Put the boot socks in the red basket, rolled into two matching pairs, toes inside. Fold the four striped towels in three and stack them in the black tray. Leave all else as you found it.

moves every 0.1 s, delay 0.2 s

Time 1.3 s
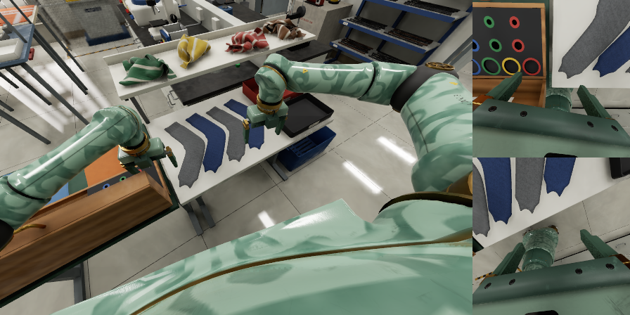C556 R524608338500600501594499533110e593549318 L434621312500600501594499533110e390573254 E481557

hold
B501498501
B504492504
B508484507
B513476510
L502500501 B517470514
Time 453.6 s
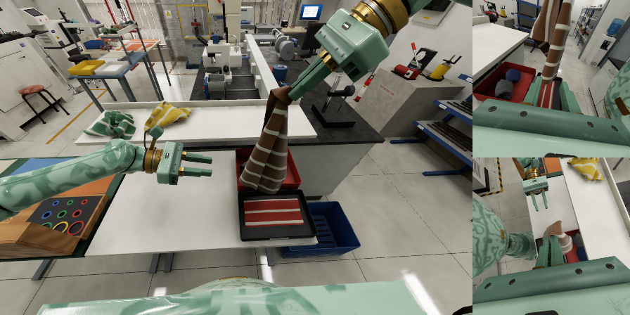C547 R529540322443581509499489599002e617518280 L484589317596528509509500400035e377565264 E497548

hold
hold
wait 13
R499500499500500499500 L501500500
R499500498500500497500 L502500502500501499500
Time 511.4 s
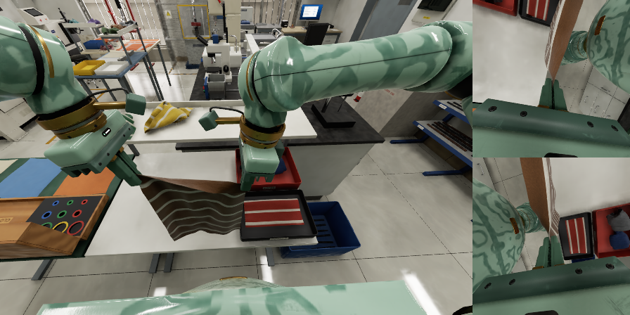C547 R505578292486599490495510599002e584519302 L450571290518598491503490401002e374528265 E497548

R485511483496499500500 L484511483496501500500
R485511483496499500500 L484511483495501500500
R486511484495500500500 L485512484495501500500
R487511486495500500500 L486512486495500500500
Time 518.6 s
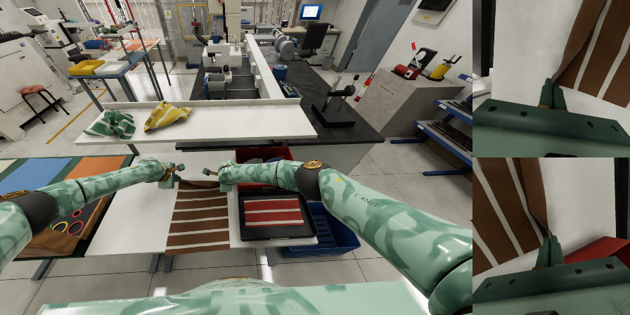C547 R487666354485589542499457590002e547579297 L431664358514589543507543410002e396578277 E497548

hold
R500500500 L500500501
hold
R500499500500500500514 L501499500500500500514
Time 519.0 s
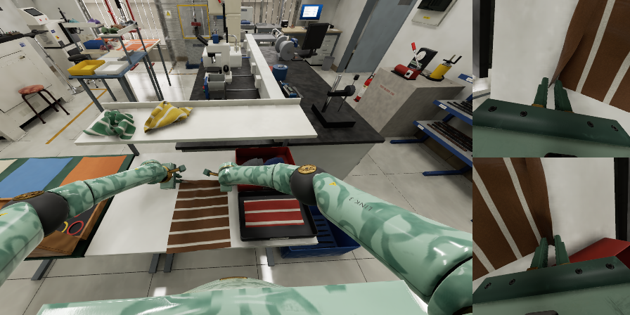C547 R487668356485589544499455589014e544581296 L431667360515588545508544411014e399581278 E497548

R500498500 L500498500
R500497500 L500496500
R500497500
hold
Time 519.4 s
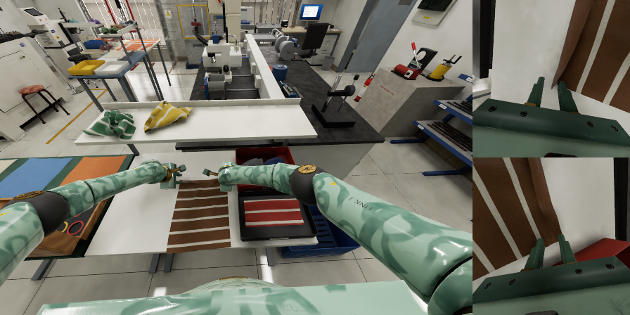C547 R487668356485589544499455589028e544581296 L431667360515588545508544411028e399581278 E497548

hold
hold
R501497499 L500496499
R501493498 L500493498500500500503
R502487496e510489508 L499487497
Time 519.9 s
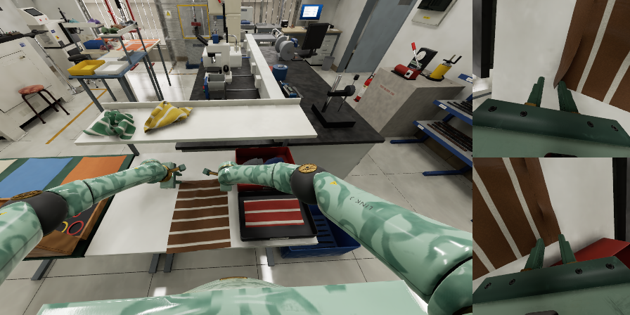C547 R487668356485589544499455589028e544581296 L431666360515588545508544411028e399580278 E497548

R502482494499500500503 L499482494499500500500
R502479492 L500479492
R502479490498500500500 L500480488498500500500e484486496
R502481485497500499500 L500482481496500501500
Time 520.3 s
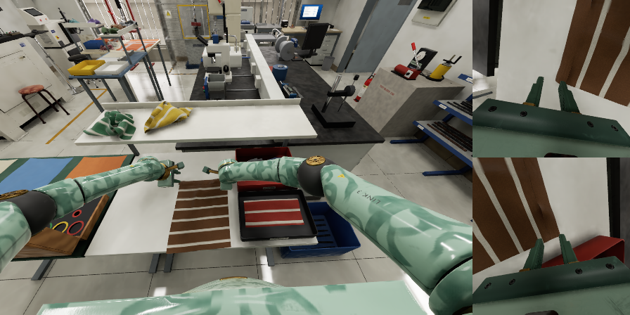C547 R488662355486589544499456590031e548577299 L431661358514588545508544410031e395578277 E497548

R502484479494500499500 L501485474494500502503
R501487473492500499500 L503488466493500502500
R502489469491499498503 L504491460491500502500
R502491467491499498500 L504494457490500502500
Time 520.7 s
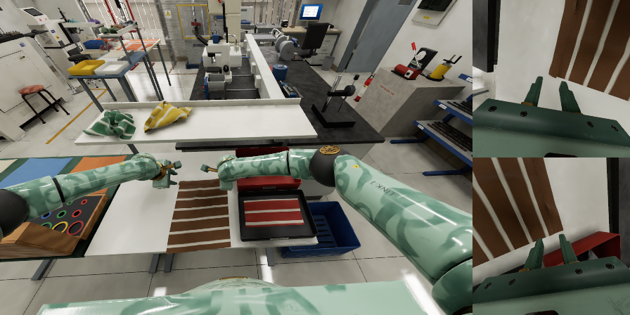C547 R488654346486592537499463593031e556571302 L431653348512592538507538408034e387571273 E497548

R502494466491500498500 L503496458490500502500
R502499465490500497500 L503500459490500503500
R502503465489500496500e496496501 L503504460489500504500
R502507464488500495500e493499500 L503508462488501504500
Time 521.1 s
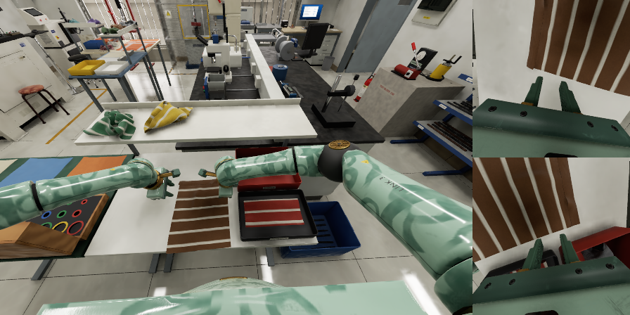C547 R489651332489596525497475597034e559569303 L432651330509596525506525403034e381568269 E497548

R501510464488500494500 L502510463487501504503
R501511465488500495500 L502511465487500504500
R501509468490500495500 L502510468489500503500
R501507476492500496500 L502507476492500502500
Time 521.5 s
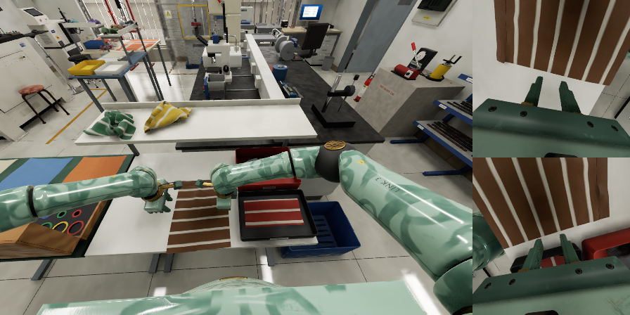C547 R489655319495599510496490599034e557569303 L433655317504599510504510401037e381568268 E497548

R501505485495499498500 L501504484495500502500
R501502493 L501502493497500501500
R501500498499500500500
hold
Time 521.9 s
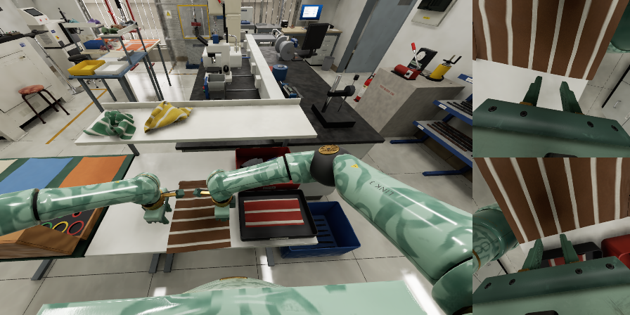C547 R490657310500600500495500600034e555572302 L434657308501600500504500400037e382569268 E497548

hold
R500502500 L500502500
R501506501 L501506499500499500500
R502512503500499500500 L502511499500498500500
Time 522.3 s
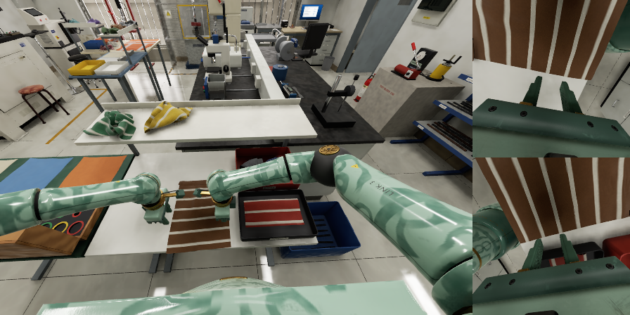C547 R490657310499600500496500600034e555572302 L434658308501600500504500400037e382570268 E497548

R502517504500498500500 L503515499500498500500
R502519505500497500500 L503518500500498500500
R502519505 L503519500500498500500
R501517504501498500500 L502517499e507507503
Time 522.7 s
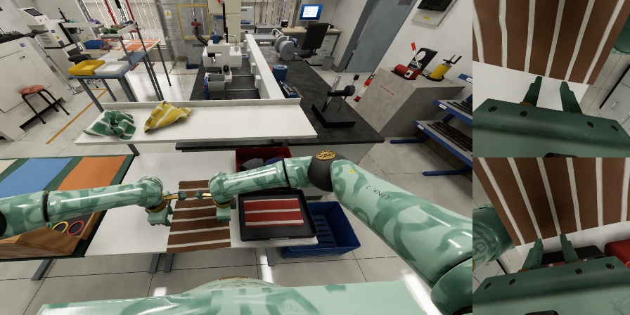C547 R491663311500600500494500600034e554575301 L434663308501600499507499400037e384572269 E497548

R501515502 L501514499501499500500
R501512501 L501511499
R501510500 L500508500
R500506500 L500505500
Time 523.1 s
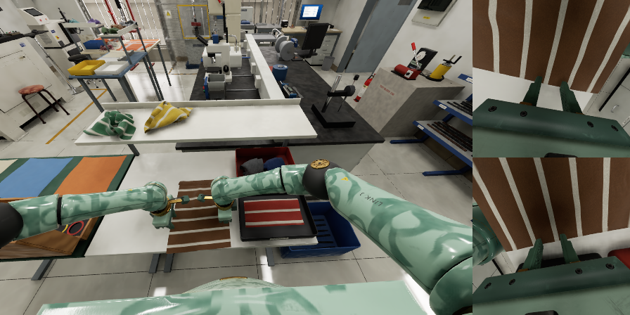C547 R491671313500600500491500600034e552580298 L435671307501600500509500400037e387576270 E497548

R500503500 L500503500
hold
R500500499
hold
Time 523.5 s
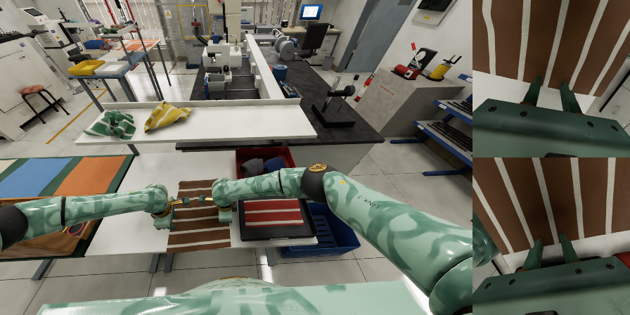C547 R491673313500600500491500600034e551581297 L435672308501600500509500400037e388577270 E497548

hold
R500501500 L500501500
R500502500
L501502499
R500501499 L500501499500500500497
L500501499
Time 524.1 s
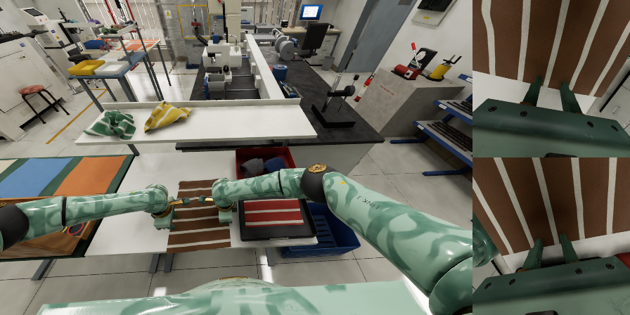C547 R491674313500600500491500600034e551582297 L435673308501600500509500400037e388577270 E497548

R500501500
hold
hold
hold
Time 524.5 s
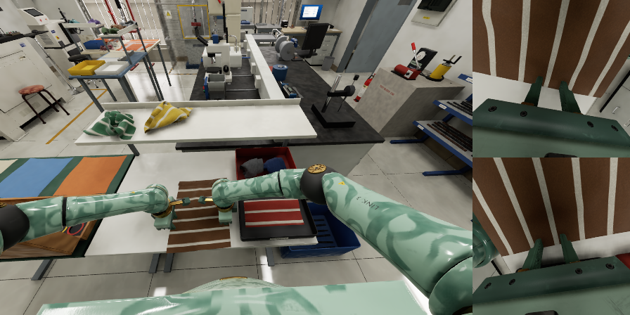C547 R491674313500600500491500600034e551582297 L435673308501600500509500400034e388578270 E497548

L500501500500500500503
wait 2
R500501500 L500501499499500500497
R500502500
hold
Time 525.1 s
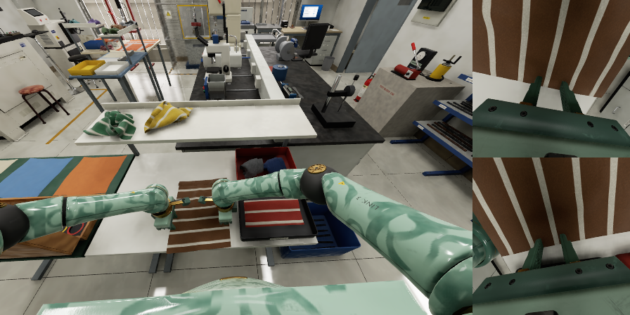C547 R491674313500600500491500600034e551582297 L435673308501600500509500400037e388578270 E497548

hold
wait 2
R500502500499500500494 L500501500500500500494
R501502500
L499501500
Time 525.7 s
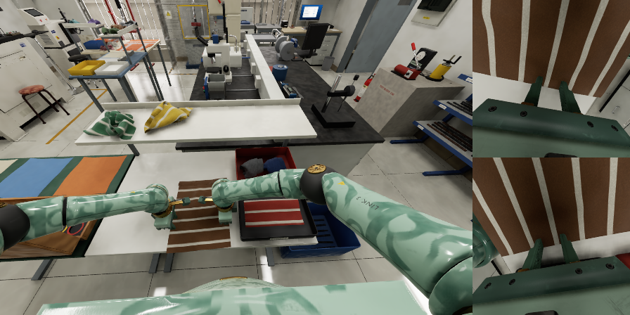C547 R491674313500600500491500600034e551582297 L435673308501600500509500400028e388578270 E497548

hold
R501502499500500500500
hold
hold
hold
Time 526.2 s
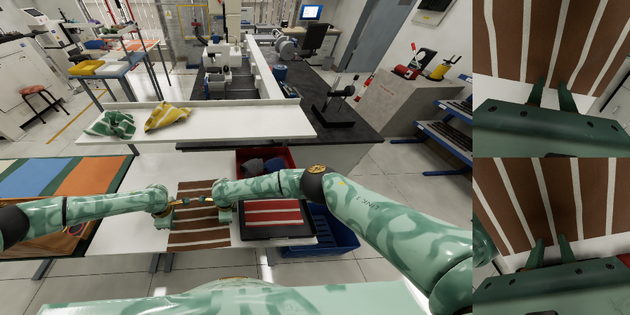C547 R491674313500600500491500600029e551582297 L435673308501600500509500400028e388577270 E497548

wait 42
R501502499500500500492 L500501499500500500492
R500502499
R500502500499500500497
L500501500
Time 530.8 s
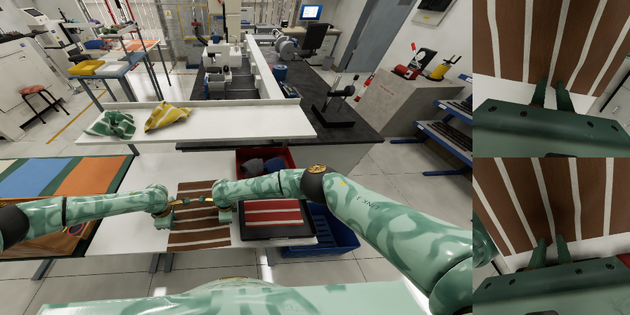C547 R491674313500600500491499600021e551582297 L435673308501600500508500400020e388577270 E497548

R501502499500500500500
hold
hold
hold
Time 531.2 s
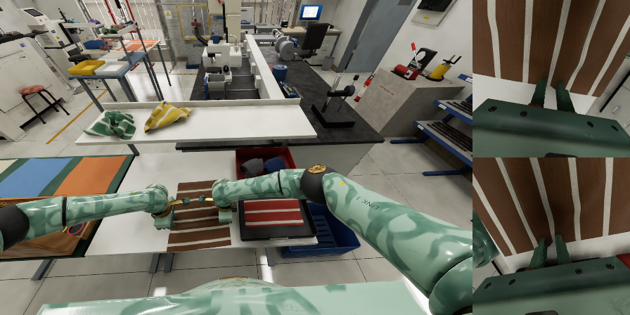C547 R491674313500600500491500600018e551582297 L435673308501600500509500400020e388578270 E497548

R501502500500500500494 L500501500500500500492
hold
hold
L499501499
R501502499499500500496 L500501499500500500496
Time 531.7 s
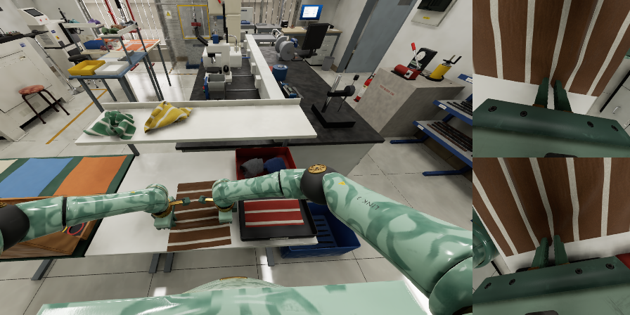C547 R491674313499600500491500600012e551582297 L435673308501600500508500400012e388578270 E497548

hold
R500502500500500500497 L500501500500500501497
hold
R501502499
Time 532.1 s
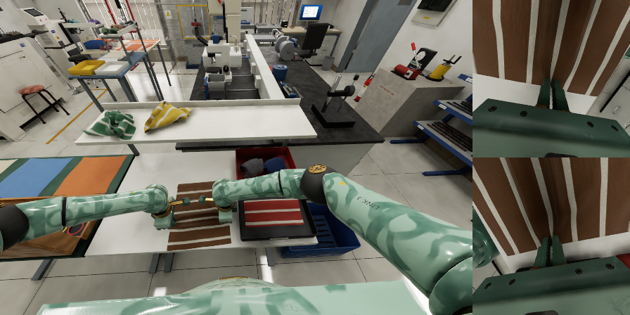C547 R491674313499600500491500600007e551582297 L435673308501600500508500400006e388578270 E497548

hold
hold
hold
R501501500
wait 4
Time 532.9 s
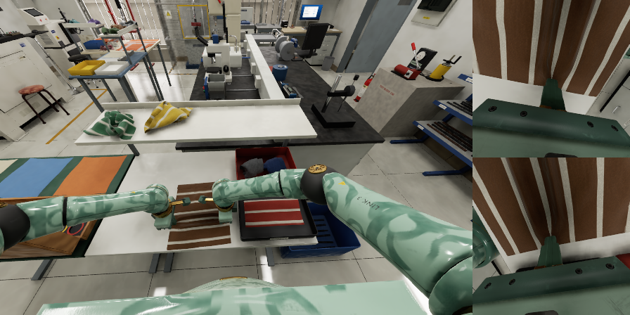C547 R491674313499600500491500600000e551582297 L435673308500600500509500400000e388578270 E497548

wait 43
R501498500 L499497499
R501494500 L499493499
R501491500 L500491500
R501490499 L500491500
R501490499 L500491500
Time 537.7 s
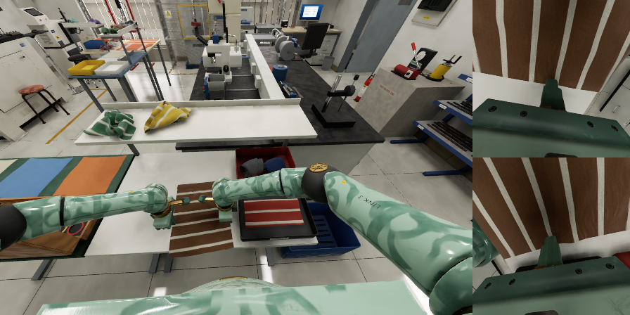C547 R491672313499600500491500600000e552581297 L435671307500600500508500400000e387576270 E497548

R500491500 L500492500
R500494500 L500495500
hold
hold
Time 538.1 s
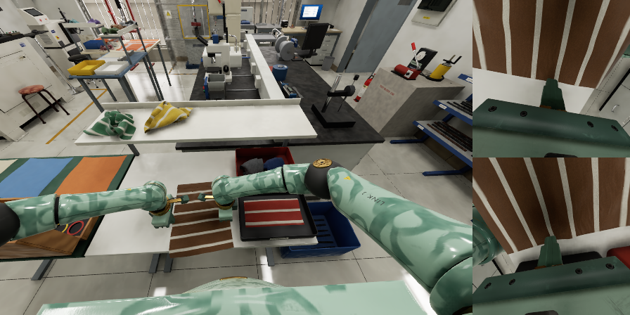C547 R491669313499600500491500600000e553579298 L435668308500600500509500400000e386575270 E497548

hold
R500500500500499499508 L501499499500499499508
R500500500500499500521 L501499498500499500521
R500499500500499500500 L501500497500498500500
R501499500500498500517 L502500496500498500517
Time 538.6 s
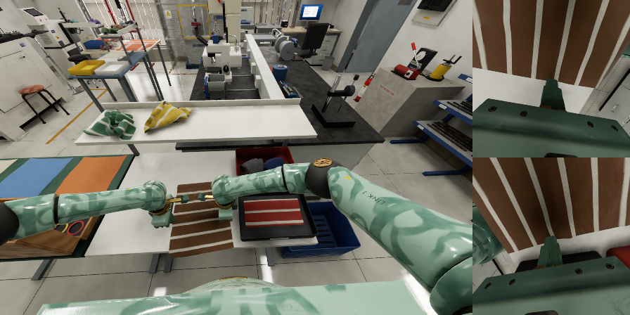C547 R491668313500600500491500600007e553579299 L435667308501600500509500400006e386575270 E497548

R500499500500497500500 L502500495500497500500
R500499500500497500518 L502500495500497500518
R500499500500497500500 L502500495500497500500
R501500500500497500504 L503500495500497500504
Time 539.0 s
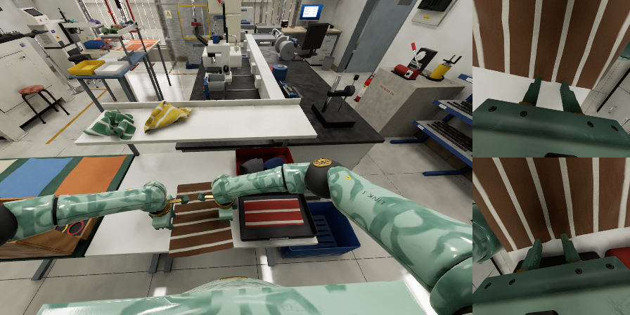C547 R491668313500600500487500599052e553579299 L436668306501600500513500401052e385575269 E497548

R501502500 L502502496
R500504499500499500500 L501504497
R500506499 L500506499
R500508499 L500507500
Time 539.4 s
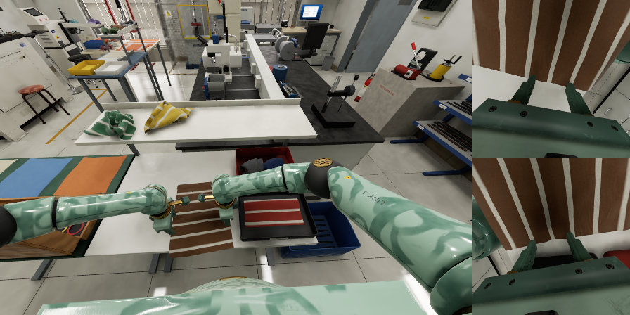C547 R492668313500600500484500599060e553579299 L437668304501600500516500401060e385576269 E497548

R500509500 L501507500
R500507500 L501507499
R501505500 L500505499
R500503499 L500503500
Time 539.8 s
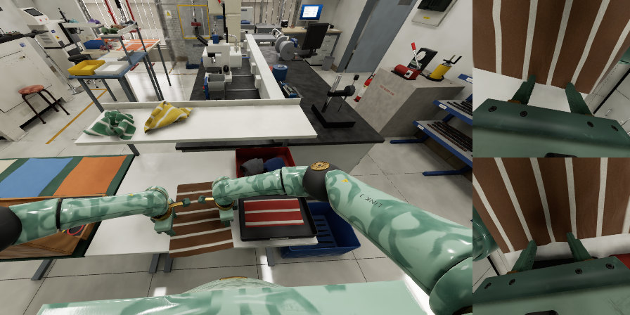C547 R492672313500600500484500599060e552581297 L437671304501600500516500401060e387578269 E497548

hold
R500500500
hold
hold
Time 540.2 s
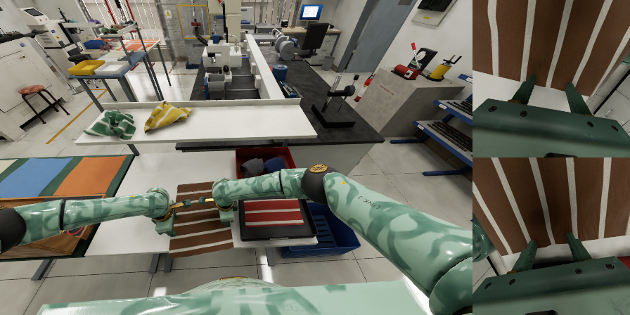C547 R492673313500600500484500599060e552582297 L437673304501600500516500401060e387578269 E497548

R500501500 L500500499
L500501499
R500502499
L500501500
hold
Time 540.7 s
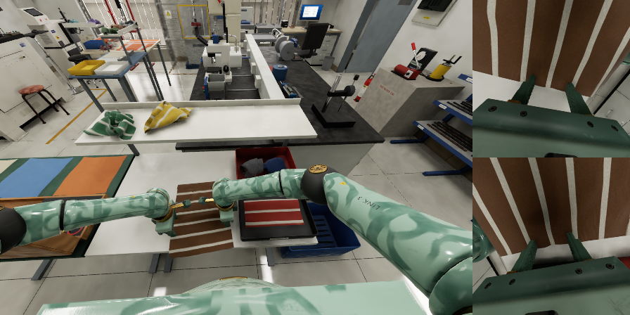C547 R492674313500600500484500599060e551582296 L437673304501600500516500401060e387578269 E497548

R500501500
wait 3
R500501500500500500490 L500501500500500500490
hold
hold
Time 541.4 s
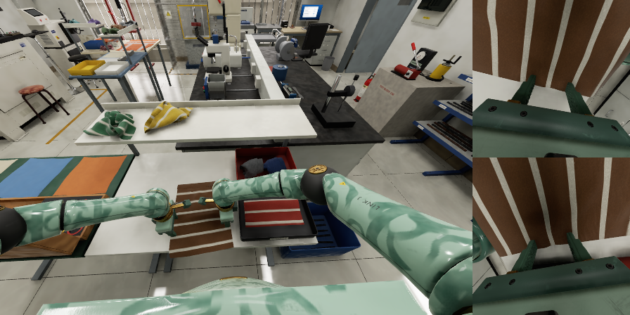C547 R491674313500600500484500599060e551582296 L437673304501600500516500401060e387578269 E497548

hold
R500501500500500500490 L500501499499500500490
hold
hold
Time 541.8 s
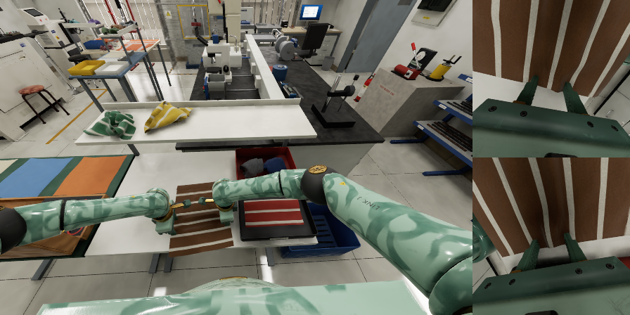C547 R491674313500600500484500599050e551582296 L437673304501600500516500401050e387578269 E497548

hold
R501501499499500500490 L500501500500500500490
hold
R500501500500500500500
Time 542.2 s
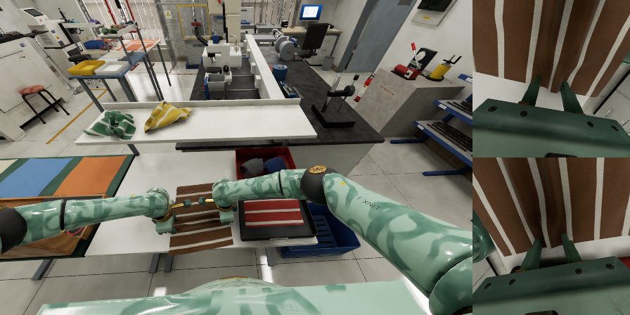C547 R491674313500600500484500599030e551582296 L437673304501600500516500401030e387578269 E497548

R500501500
hold
hold
R500501500500500500490 L500501499500500500490
hold
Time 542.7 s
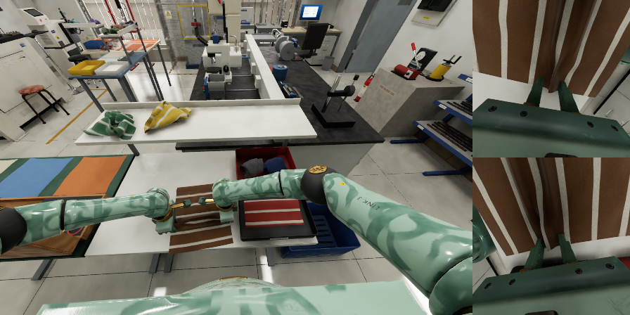C547 R491674313500600500484500599030e551582296 L437673304501600500516500401030e387578269 E497548

hold
hold
R501501499500500500493 L500501500500500500492
hold
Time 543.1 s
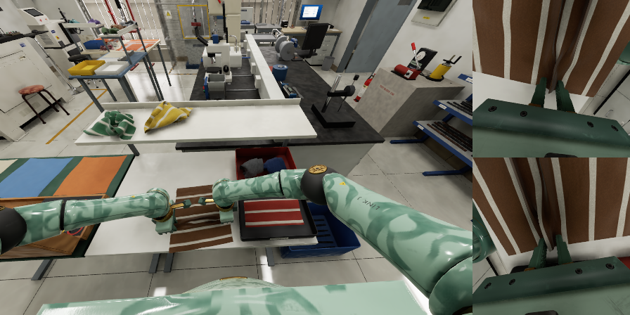C547 R491674313500600500484500599020e551582296 L437673304501600500516500401020e387578269 E497548

R500501500500500500497
hold
hold
hold
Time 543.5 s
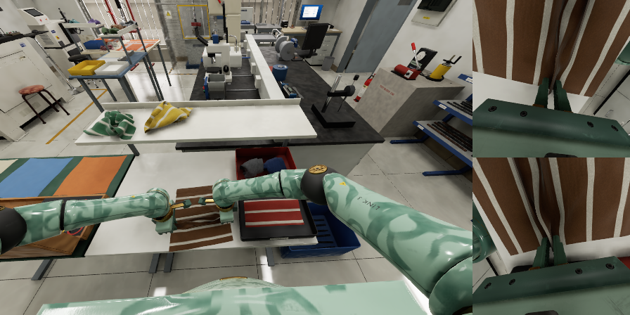C547 R491674313500600500484500599010e551582296 L437673304501600500516500401012e387578269 E497548

R501500500500500500495 L499501500500500500494
R501500500500500500495 L499500500500500500494
hold
R500499500 L500500499
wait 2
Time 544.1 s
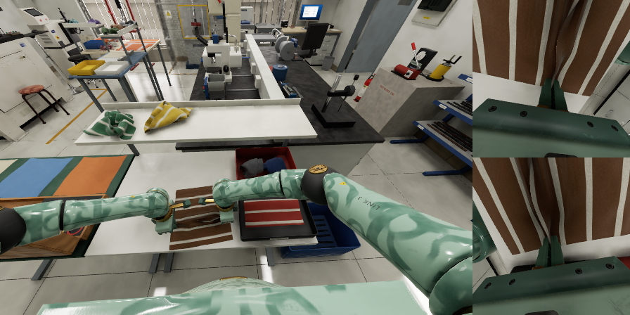C547 R492674313500600500484500599003e552582296 L437673304501600500516500401003e387578269 E497548

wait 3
R500495500e500494503 L500495500
R500489500500501500500 L500489501500501500500
R501481500500503500500 L500481502500503500500
R501474501499505500500 L501474502499505500500
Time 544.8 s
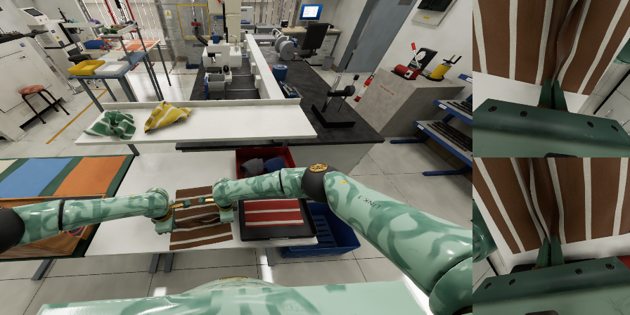C547 R492672313500600500484500599003e552581297 L437672304501600500516500401003e387578268 E497548

R501469501499506500500 L501470503499506500500
R501467501500506500500 L501468503500506500500
R501466501500504500500 L501466503500504500500
R501465500500503500500 L501464503500503499500
